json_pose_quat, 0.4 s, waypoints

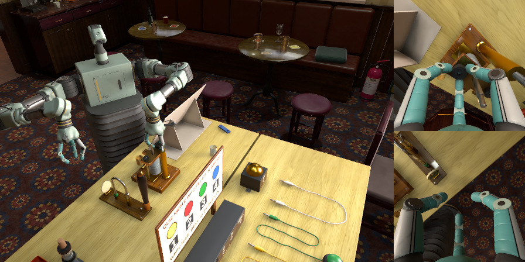R 466 -300 209, 32 -6 -94, -62 -77 -16, 53, tips 0 -34 146, 30 17 147, -30 17 146. L 542 74 174, 0 1 -100, 98 18 0, 29, tips 0 22 147, 21 -12 147, -18 -11 146. Base. Camera 1637 -286 1085, -71 38 -59, 49 87 -3
{"right": {"position": [0.466, -0.300, 0.209], "rotation": [0.026, -0.925, 0.340, -0.166], "gripper": 0.053, "thumb": [0.000, -0.034, 0.146], "index": [0.030, 0.017, 0.147], "middle": [-0.030, 0.017, 0.146]}, "left": {"position": [0.542, 0.074, 0.174], "rotation": [0.001, -0.641, -0.767, -0.003], "gripper": 0.029, "thumb": [0.000, 0.022, 0.147], "index": [0.021, -0.012, 0.147], "middle": [-0.018, -0.011, 0.146]}, "base": [0.000, 0.000, 0.000]}

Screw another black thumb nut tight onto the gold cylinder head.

{"right": {"position": [0.465, -0.300, 0.210], "rotation": [0.026, -0.925, 0.341, -0.166]}, "left": {"position": [0.522, 0.037, 0.174], "rotation": [0.002, -0.502, -0.865, -0.003], "gripper": 0.056, "thumb": [0.000, 0.039, 0.146], "index": [0.030, -0.018, 0.147], "middle": [-0.030, -0.018, 0.146]}}
